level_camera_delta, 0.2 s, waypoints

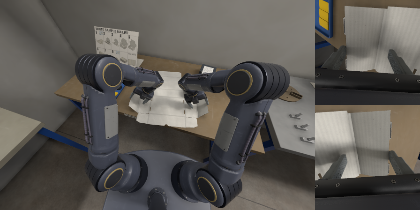R 275 562 403, 56 83 -6, 82 -56 -9, 88. L -135 562 446, -56 83 5, 82 56 -8, 88. Base. Head 6 54. Camera 613, 0 81 58, 100 0 0

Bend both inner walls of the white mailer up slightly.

R496502501500500502497 L504503500500500498497 B500500500
